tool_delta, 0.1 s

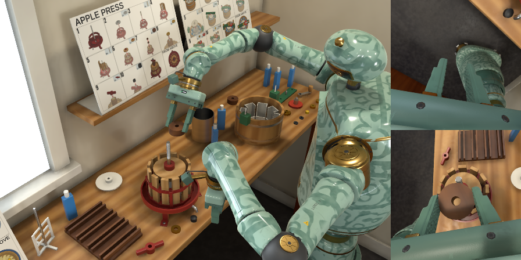R -53 755 1048, -29 79 -53, -88 0 48, 49. L 65 876 795, -1 100 0, 26 0 96, 28. Base. Camera 1057, 0 59 81, 100 -1 0

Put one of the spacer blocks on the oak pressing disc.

R520505521500500500490 L500499500500500500500 B500500500
